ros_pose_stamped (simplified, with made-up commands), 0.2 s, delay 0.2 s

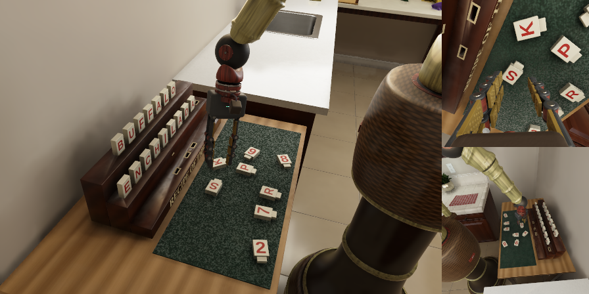R 461 396 94, -9 23 -97, -64 -76 -12, 43. Camera 76 970 645, 45 -67 -60, -81 -59 5
pose: {position: {x: 0.4614, y: 0.3963, z: 0.0944}, orientation: {x: -0.935, y: 0.332, z: 0.081, w: 0.093}}
gripper: {position: 0.0429}

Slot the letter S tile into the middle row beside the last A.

pose: {position: {x: 0.4581, y: 0.4095, z: 0.0983}, orientation: {x: -0.999, y: -0.031, z: 0.036, w: 0.025}}
